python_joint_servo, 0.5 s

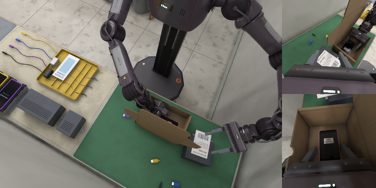R joints 58 -2 -71 53 -56 -7 -144, 520 195 20, 0 63 -78, 100 0 0, 82. L joints 23 70 -12 83 -70 18 -140, 552 401 178, 48 -58 -66, -77 -64 0, 65. Torso joints 747. Base. Camera 779 145 910, -35 -13 -93, -46 89 5
right.servo_j([1.019, -0.027, -1.239, 0.918, -0.981, -0.116, -2.519])
right.gripper.move(0.082)
left.servo_j([0.410, 1.228, -0.209, 1.442, -1.216, 0.323, -2.445])
left.gripper.move(0.065)
torso.move(0.747)
base.move(0.000, 0.000, 0.000)

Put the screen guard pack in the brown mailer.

right.servo_j([1.055, 0.004, -1.159, 1.030, -1.084, -0.171, -2.440])
left.servo_j([0.408, 1.228, -0.209, 1.442, -1.214, 0.323, -2.445])
